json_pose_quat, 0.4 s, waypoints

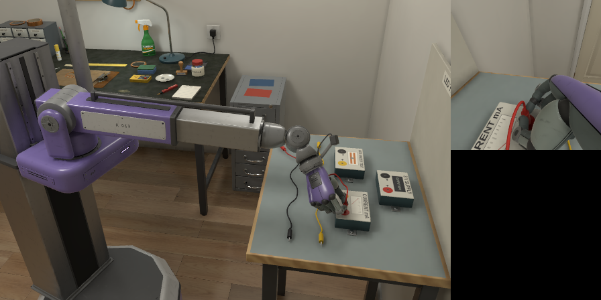R 880 164 46, 63 25 -74, 29 -95 -7, 0, tips 21 37 105, 20 57 103, 7 32 71, -8 29 65, -17 31 57. Base. Camera 1061 -757 800, -44 73 -53, 87 50 -3
{"arm": {"position": [0.880, 0.164, 0.046], "rotation": [0.087, -0.924, -0.125, -0.352], "gripper": 0.000, "thumb": [0.021, 0.037, 0.105], "index": [0.020, 0.057, 0.103], "middle": [0.007, 0.032, 0.071], "ring": [-0.008, 0.029, 0.065], "little": [-0.017, 0.031, 0.057]}, "base": [0.000, 0.000, 0.000]}

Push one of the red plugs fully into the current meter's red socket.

{"arm": {"position": [0.880, 0.165, 0.049], "rotation": [0.088, -0.924, -0.125, -0.351], "thumb": [0.021, 0.035, 0.105], "index": [0.019, 0.058, 0.103], "middle": [0.007, 0.032, 0.072]}}
